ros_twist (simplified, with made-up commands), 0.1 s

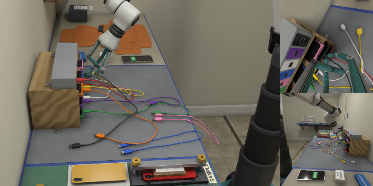R 609 -443 936, 51 -21 -83, -78 30 -55, 38, tips 0 53 154, 10 6 197, -11 5 197. Base. Camera 1068 762 1596, -44 -74 -50, -87 48 5

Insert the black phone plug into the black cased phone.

twist: {linear: {x: 0.008, y: -0.005, z: -0.001}, angular: {x: 0.00, y: 0.00, z: 0.00}}
gripper: {position: 0.023}
thumb: {thumb_x: 0.000, thumb_y: 0.000, thumb_z: 0.000}
index: {index_x: 0.000, index_y: 0.000, index_z: 0.000}
middle: {middle_x: 0.000, middle_y: 0.000, middle_z: 0.000}
cmd_vel: {linear: {x: 0.000, y: 0.000}, angular: {z: 0.00}}
